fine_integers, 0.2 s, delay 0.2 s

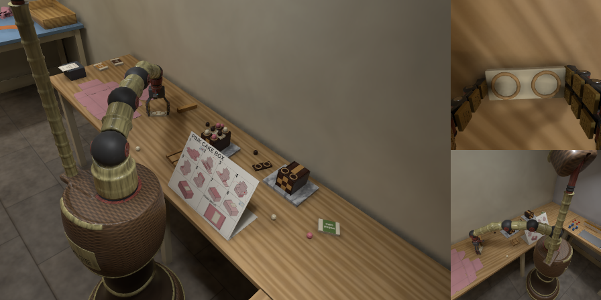R 737 434 13, 0 -1 -100, -63 78 0, 101. Base. Camera -529 -785 1222, 66 38 -65, 54 -84 7
73743,43431,1331,10411,-29591,98,10079,0,0,0

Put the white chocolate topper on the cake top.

73566,41510,5054,10147,-29631,102,9529,5,10,3
